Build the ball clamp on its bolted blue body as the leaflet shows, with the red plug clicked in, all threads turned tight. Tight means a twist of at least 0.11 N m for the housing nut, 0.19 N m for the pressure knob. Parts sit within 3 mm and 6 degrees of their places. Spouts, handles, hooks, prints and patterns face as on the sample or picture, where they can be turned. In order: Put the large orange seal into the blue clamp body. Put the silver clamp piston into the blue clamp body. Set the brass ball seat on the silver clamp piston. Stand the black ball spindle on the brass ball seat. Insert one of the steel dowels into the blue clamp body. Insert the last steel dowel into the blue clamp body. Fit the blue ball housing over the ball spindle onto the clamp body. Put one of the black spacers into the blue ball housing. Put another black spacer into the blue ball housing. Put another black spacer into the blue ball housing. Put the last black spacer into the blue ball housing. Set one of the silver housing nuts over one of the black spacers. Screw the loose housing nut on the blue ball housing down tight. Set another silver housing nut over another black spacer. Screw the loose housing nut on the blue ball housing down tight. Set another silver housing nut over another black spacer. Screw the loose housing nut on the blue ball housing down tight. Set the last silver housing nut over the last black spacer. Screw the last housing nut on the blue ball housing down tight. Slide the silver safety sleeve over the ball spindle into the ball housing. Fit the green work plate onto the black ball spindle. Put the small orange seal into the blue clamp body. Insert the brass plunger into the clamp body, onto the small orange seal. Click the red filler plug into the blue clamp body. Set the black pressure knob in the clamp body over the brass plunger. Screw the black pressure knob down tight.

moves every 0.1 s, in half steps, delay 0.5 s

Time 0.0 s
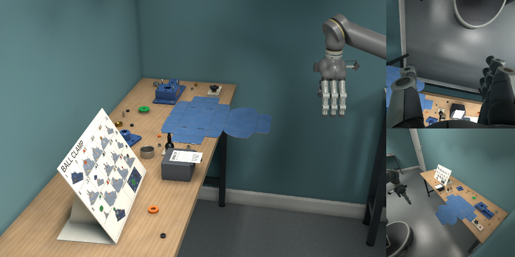C527 R625675644500600500500500400152t500408676i530590678m500590678r470590678e711644613

hold
R500496500
R500488500e500488500
R500478500e503476501
R500468500e503464501
R500458500e500460500
R500448500e494458496
R500448500e493458494
R500454500e497458497
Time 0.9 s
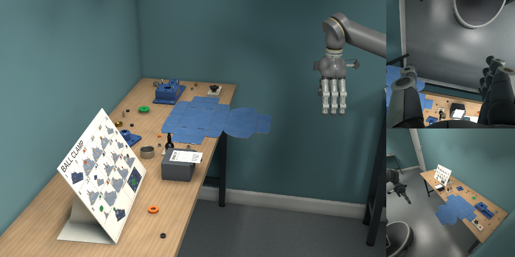C527 R625673644500600500500500400152t500408676i530590678m500590678r470590678e711643613

R500460500e500460500
R500464500e501460502
R500462500e501460502
R500458500e500460500
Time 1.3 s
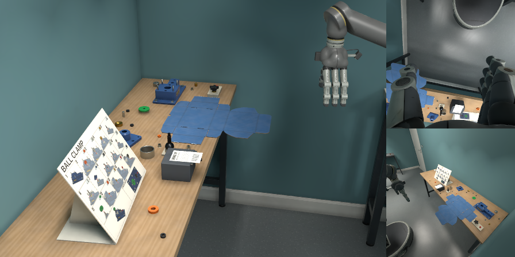C527 R625663644500600500500500400152t500408676i530590678m500590678r470590678e710635613

R500460500e500460500
R500460500e500460500
R500460500e500460500
R500458500e500460500
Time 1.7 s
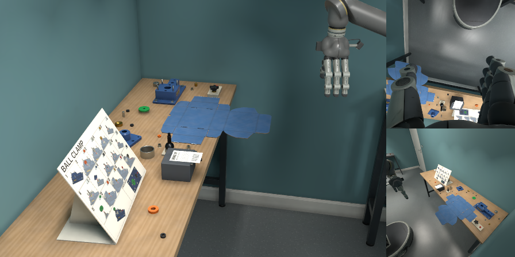C527 R625654644500600500500500400152t500408676i530590678m500590678r470590678e710626612

R500460500e501460502
R500460500e500458500
R500460500e502458499
R499458498e500458500
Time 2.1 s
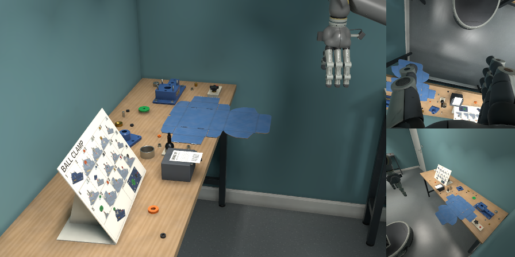C527 R625645644500600500500500400152t500408676i530590678m500590678r470590678e710617612

R500458500e500458500
R500464500e503460503
R500474500e509462505
R500484500e506476504
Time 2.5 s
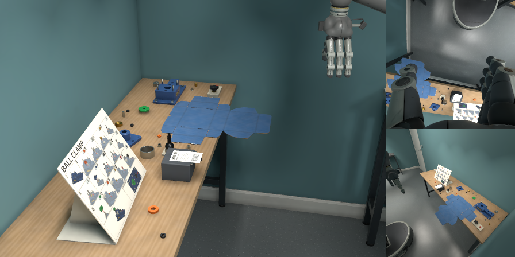C527 R625636644500600500500500400152t500408676i530590678m500590678r470590678e710608612

R500494500
hold
hold
hold
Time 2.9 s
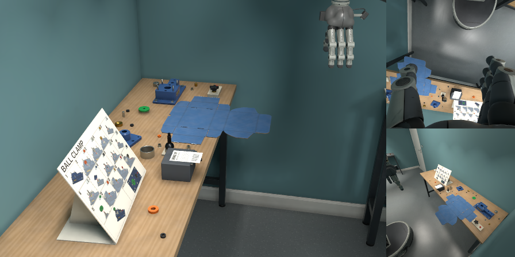C527 R625627644500600500500500400152t500408676i530590678m500590678r470590678e710599613

hold
E502506
E511527
E523557
E534585
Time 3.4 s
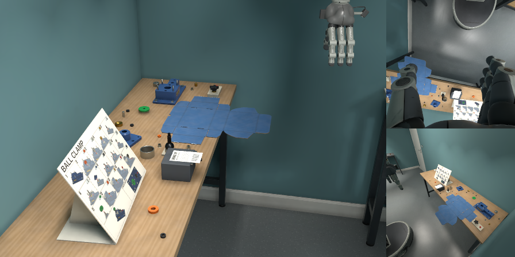C527 R625626644500600500500500400152t500408676i530590678m500590678r470590678e711596613

E538596
E535586
E523558
hold
hold
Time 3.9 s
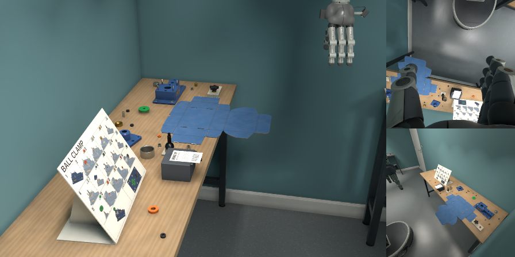C527 R625626644500600500500500400152t500408676i530590678m500590678r470590678e711596613

hold
hold
hold
hold
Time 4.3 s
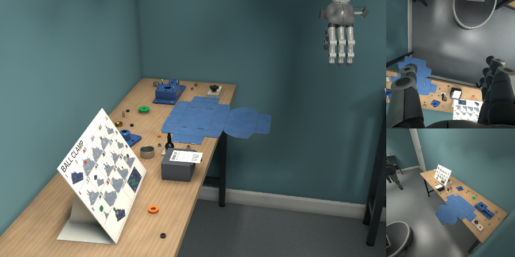C527 R625626644500600500500500400152t500408676i530590678m500590678r470590678e711596613

hold
Ri500505498r500505498
Ri500516492r500516492
Ri500522488r500522488
Ri500523486r500523486
Ri500516489r500516489
Ri500513490r500513490
Ri500509493r500509493
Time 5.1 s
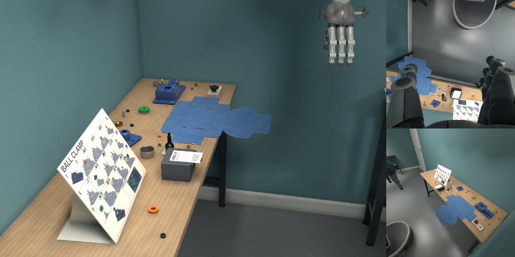C527 R625626644500600500500500400152t500408676i530591678m500590678r470591678e711596613

hold
Rt500504500m500497500
R501500496t500512500i500501499m500489500r500501499
R503502493m500488500
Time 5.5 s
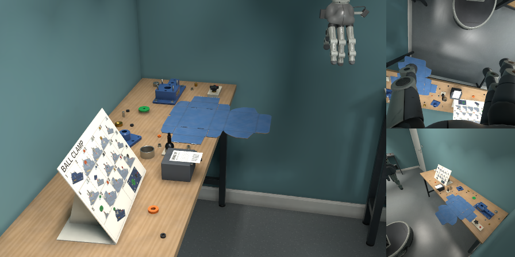C527 R625626644500600500500500400152t500407676i530615664m500590678r470615664e711596613

R501502494t500510499m500489499
Rt500508499m500490499
R500500500t500507500m500489500
Rt500507500m500488500
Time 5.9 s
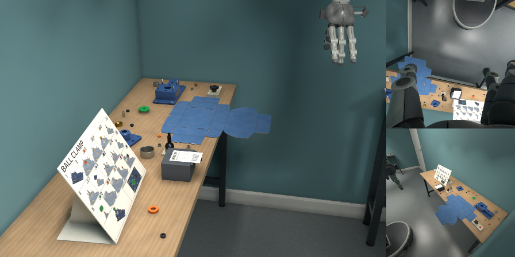C527 R625626644500600500500500400152t500408676i530624657m500590678r470624657e711596613

Rt500507500m500488500
Rt500507500m500488500
Rt500508500m500488500
Rt500508500m500488500
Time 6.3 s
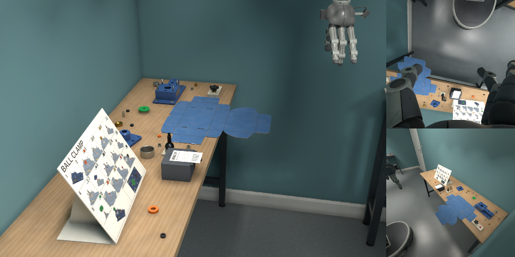C527 R625626643500600500500500400130t500421676i530625657m500575678r470625657e711595613

Rt500509500m500488498
R498500498t500509500m500488493
R495502497t500510499m500488487
R494504493t500510499m500488484
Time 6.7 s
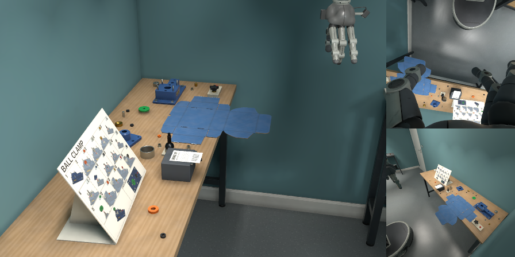C527 R625626643500600500500500400108t500429676i530625657m500561678r470625657e711595613

R492504491t500510500m500496493
R490504490498500500500t500509498m500496494
R487504486t500512491
R485506485498500498500t500512487m500498497
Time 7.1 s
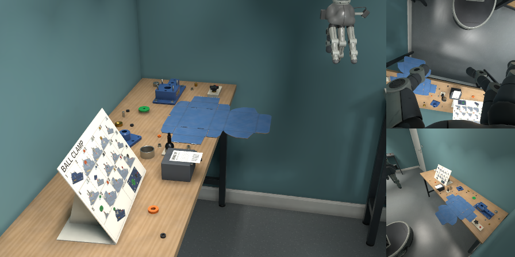C527 R625626643500600500500500400085t500438676i530625657m500546676r470625657e711595613

R484508481t500512484
R481510477t500510495i500498502m500494498r500498502e489500494
R481510475498498498500t500496504i500501500m500501500r500501500e486498493
R478510474t500498502m500501500e483500495
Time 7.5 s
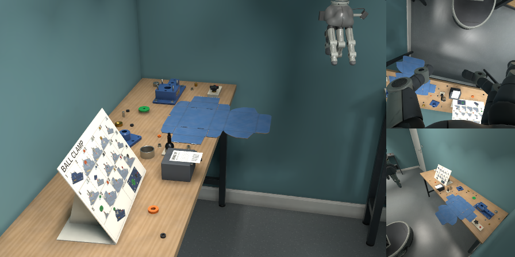C527 R623627641500600499500499400064t500448676i530625657m500535663r470625657e710596613

R476512470498500498500t500501496m500502501e483502497
R475512468498500498500t500507497i500497503m500490497r500497503e483504495
R474512464t500500498i500500499m500501500r500500499e483502495
R474514462498498498500t500499498i500501499r500501499e480502494
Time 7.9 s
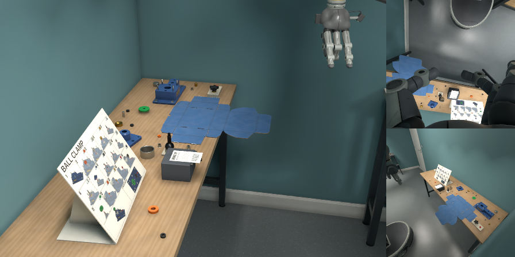C527 R620629637501600498500498400046t500463661i530624657m500532660r470624657e708596613

R473516459496498499500t500499497e478502494
R470516455496500499500m500503501e478504492
R472518453498500498500e476504491
R471518449498498498500e476504491
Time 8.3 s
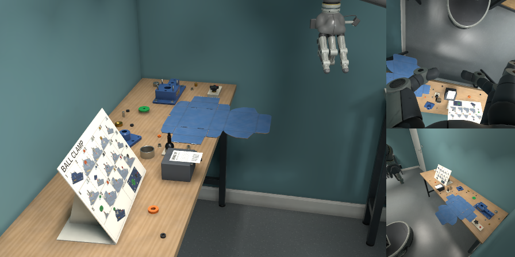C527 R615632630503600497501497400044t500464661i530624658m500531660r470624658e703596612

R470518445497500496500e473502489
R472520442495500497500e473502487
R471522439495498497500e475504487
R473522436497498496500e472504485
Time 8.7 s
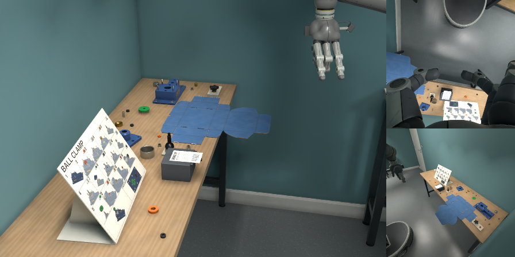C527 R609635621504600495501494400046t500464659i530625656m500533660r470625656e699597610

R474520432497500496500e474504481
R477522429497500496500e473504479
R479522427497500496500e473504479
R481524426499500496500e473504477
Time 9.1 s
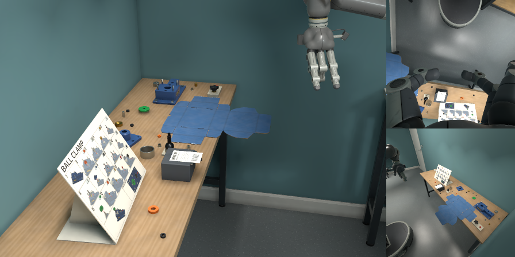C527 R602639609507599492501492400046t500464658i530625657m500533660r470625657e692598608

R482524422499500496500e472504475
R485524417497498496500e474504473
R487524417497498496500e474504471
R491526416499500494500e473504469
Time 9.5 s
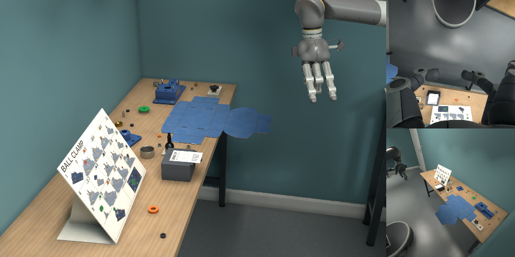C527 R597644594510599490502490400046t500464658i530625657m500533660r470625657e686599603

R494526411499500494500e475502466
R496526411499500496500e476504464
R500526410501500496500e478504464
R505526407501500494500e480504461
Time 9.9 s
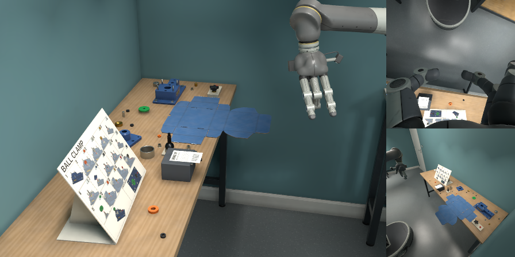C527 R593650577514598490501489401046t500464658i530625657m500533660r470625657e679600598

R507526407501500494500e481504459
R512528408501502496500e483504459
R514528409501502496500e487504458
R516526411501500496500e487504456
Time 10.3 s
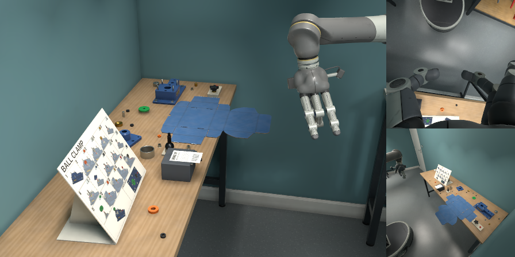C527 R591656558518598490501489401046t500464658i530625657m500533660r470625657e673601590

R516526411502498498500e489504455
R517528415504498499500e493504455
R520526416504500501500e496502452
R518526419505500503500e500502451
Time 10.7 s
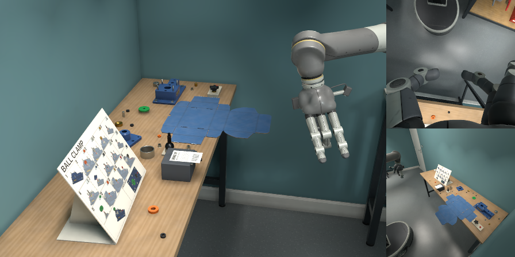C527 R593662537523597491500491400046t500464658i530625657m500533660r470625657e668602581

R520526420503500504500e501502453
R523526422503498504500e503502453
R525526421503498504500e504502452
R529526421503500504500e506502452
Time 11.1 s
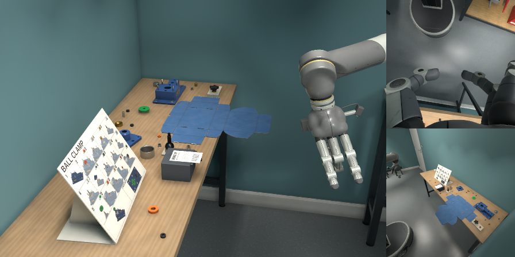C527 R597668518526596494500493400046t500464658i530625657m500533660r470625657e665603570

R531526424503500505500e509502453
R534524428503498505500e511502455
R535522430503498505500e513502454
R537522429503500504500e515502454
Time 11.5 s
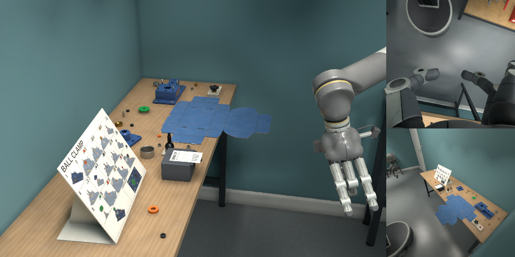C527 R601674500524597497501497400046t500464658i530625657m500533660r470625657e665604559

R539522431501500504500e517502456
R539520433501500506500e520502459
R542520436501500506500e521502461
R542518438501500506500e523502461
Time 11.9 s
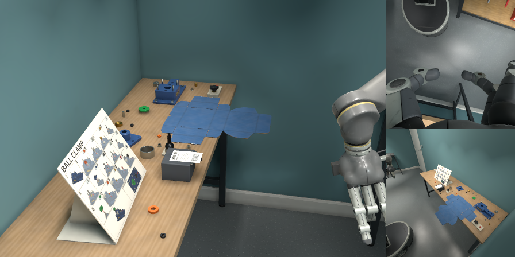C527 R608680483521598501501500400046t500464658i530625657m500533660r470625657e667605549

R543518440501500506500e523502463
R543516442499500506500e523500465
R544516446e526500466
R544516448499500504500e526502468
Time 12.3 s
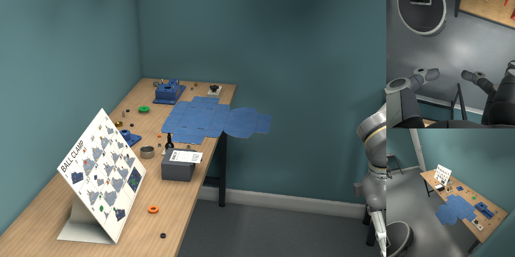C527 R616685468518598503501503400046t500464658i530625657m500534660r470625657e670606538

R545514450499500506500e527502470
R543512452499500506500e527502472
R544512456499500504500e525500472
R543512459499500504500e525500474
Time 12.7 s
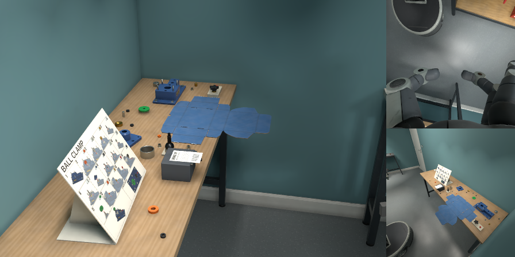C527 R626689454514599504501504400046t500464658i530625657m500534660r470625657e675607530

R543512461499500504500e526502476
R539510463499500504500e526502478
R540508465499500504500e525500481
R538508468497500505500e525500483
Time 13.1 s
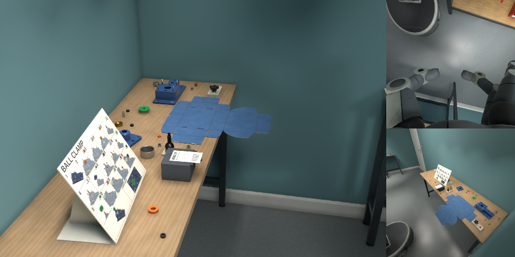C527 R636692443510599504501504400046t500464658i530625657m500534660r470625657e681607523

R537508470e525500485
R535506472499500504500e522500485
R532506475499500504500e520500488
R532506477498500502500e520502490
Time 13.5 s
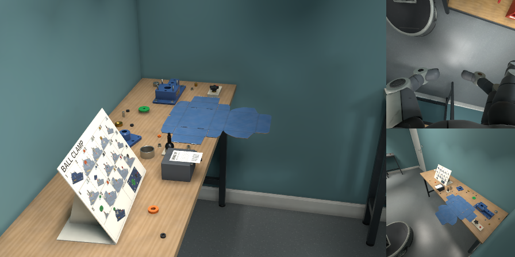C527 R645695434507600504500504400046t500464658i530625657m500533660r470625657e686608517

R530504479498500502500e520500490
R527504482498500502500e519500492
R523504485498500502500e517500492
R522502485498500502500e515500493
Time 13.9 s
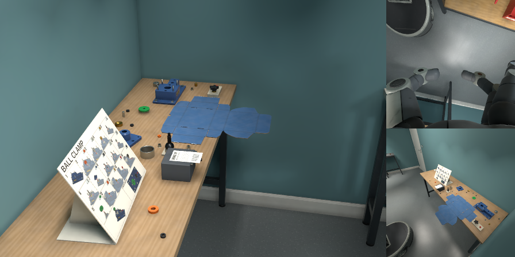C527 R653697427504600503500503400046t500464658i530625657m500534660r470625657e691608513

R518502486e513500495
R516502489498500500500
R513502491498500500500
R511500496
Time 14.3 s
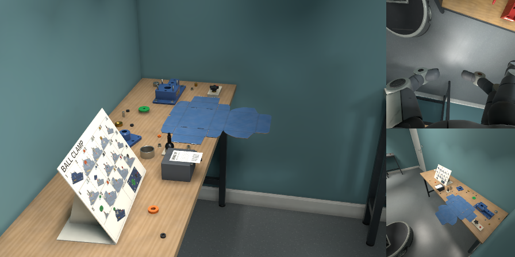C527 R659698423502600502500502400046t500464658i530625657m500533660r470625657e696608511

R509500496
R505500497
hold
hold
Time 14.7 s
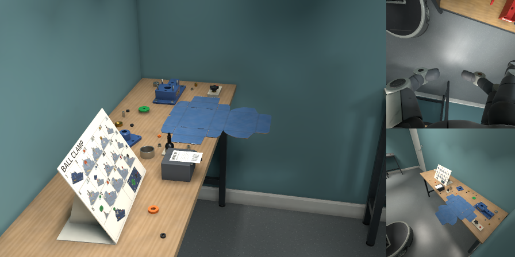C527 R663699420501600501500501400046t500464658i530625657m500534660r470625657e698609509

hold
B502500496
R500500500500500502500 B506500489
B510500481
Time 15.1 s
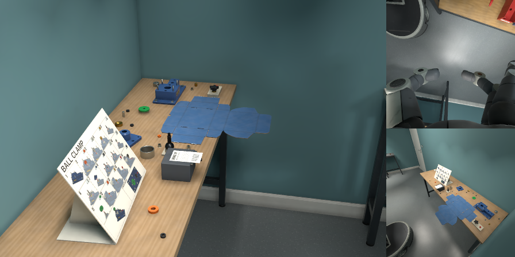C527 R665699418501600500500500400046t500464658i530625657m500533660r470625657e699609509

B514500473
R499500502 B518499464
R497500503 B522499457
B526499451
B530499445
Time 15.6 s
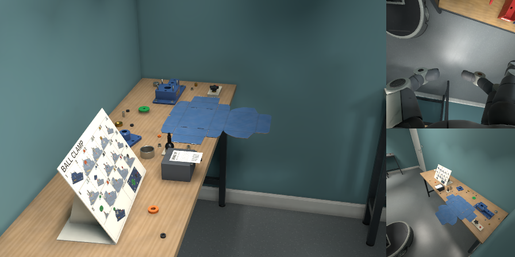C527 R662699419500600500499500400046t500464658i530625657m500534660r470625657e697609509

B533498438
B535498433
R497498504 B537497429
B539497426
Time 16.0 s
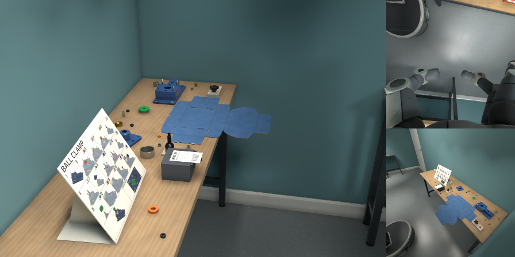C527 R639699429500600501488501401046t500464658i530625657m500533660r470625657e684608514

B541497424
B542497422
B543497419
B543496418
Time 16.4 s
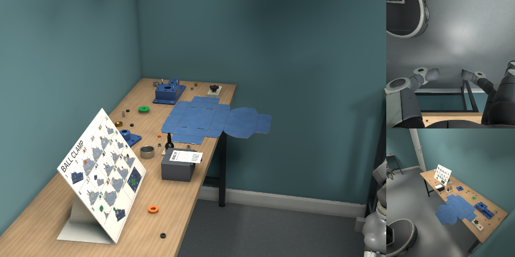C527 R601699451500600501470501405046t500464658i530625657m500533660r470625657e660609527

B542496419
B542496422
B541497425
B539497427
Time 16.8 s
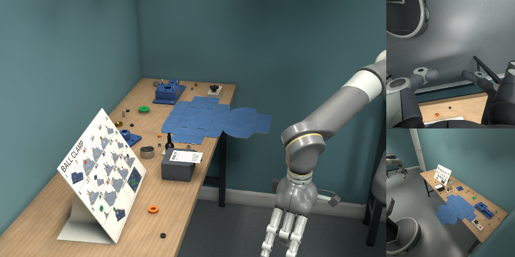C527 R559699489500600501448501414046t500464658i530625657m500534660r470625657e635609548

B537497430
B535497434
B532497441
B529498447
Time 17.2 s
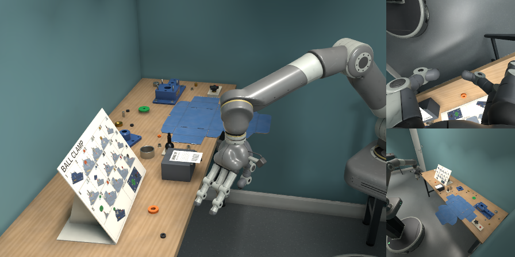C527 R526699539500600500429501430046t500464658i530625657m500534660r470625657e614609577

B525498454
R501500496 B522498459
B518498465
B514499474
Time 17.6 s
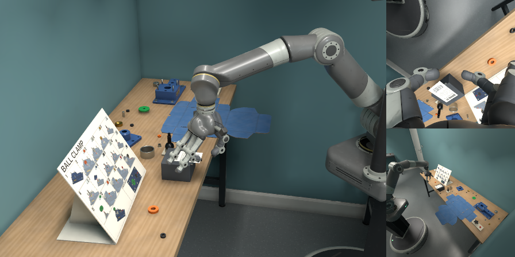C527 R508699588500600500415501447046t500464658i530625657m500534660r470625657e603609606

R501498496 B509499482
B505499489
R501500496
hold
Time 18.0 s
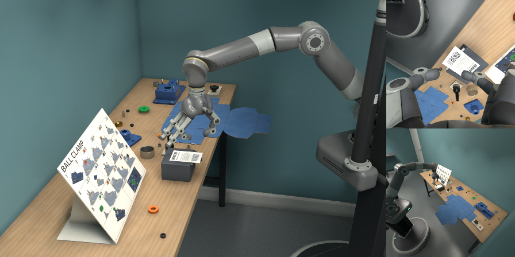C527 R502699624500600500408500461046t500464658i530625657m500533660r470625657e599609627

hold
hold
hold
hold
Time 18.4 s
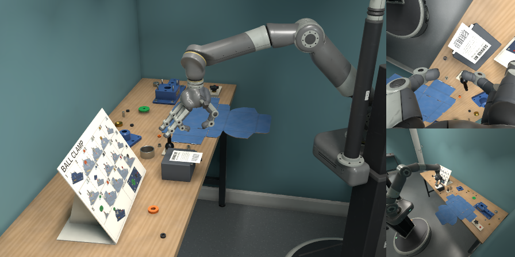C527 R501699637500600500406500466046t500464658i530625657m500533660r470625657e598609635

hold
B501500502
B506500507
B514500517
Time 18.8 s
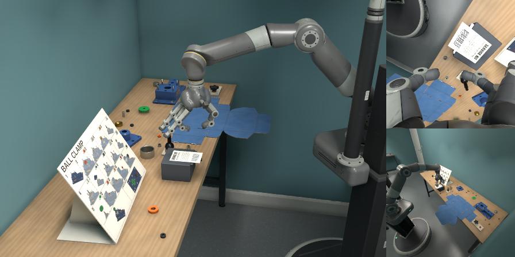C527 R501699637500600500406500466046t500464658i530625657m500533660r470625657e598609635

B523501530
R500500500 B531501543
R499500496 B539502551
B546503560
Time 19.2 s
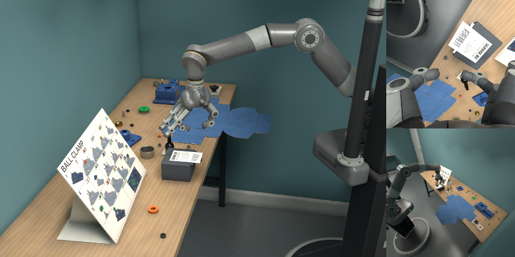C527 R501699637500600500406500466046t500464658i530625657m500533660r470625657e598609636

R500500500 B551504567
R501500498 B556505571
B561506575
B565506577
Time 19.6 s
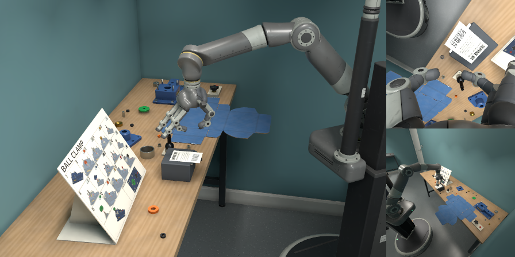C527 R497699635500600500408500461046t500464658i530625657m500534660r470625657e594608640

B568506578
B570507579
B570507580
B569507577
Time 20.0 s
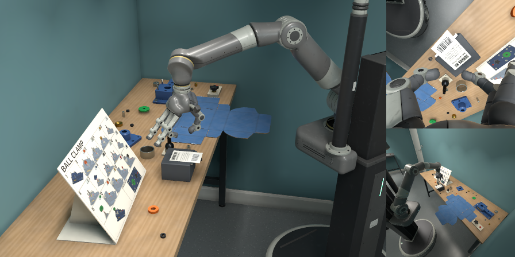C527 R489699623500600500417500444046t500464658i530625657m500534660r470625657e582609646

B567506573
B565506570
B561505567
B557505562
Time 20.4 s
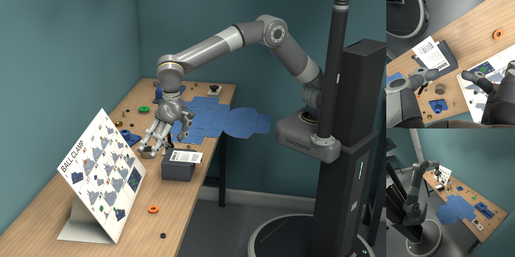C527 R480699607500600500433500426046t500464658i530625657m500533660r470625657e565609651

B551504555
B544503548
B537503540
R501500502 B530502532
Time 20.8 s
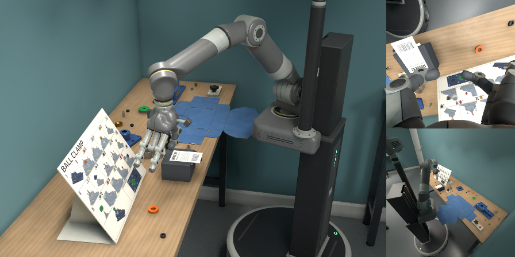C527 R475699589500600501452500412046t500464658i530625657m500533660r470625657e547609652

B523502521
B514502512
R498498501 B506502504
hold
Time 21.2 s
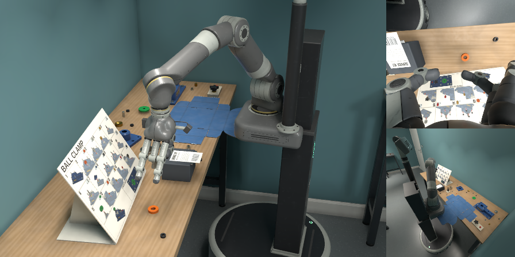C527 R473699575500600501469501405046t500464658i530625657m500533660r470625657e533609650

hold
hold
hold
hold
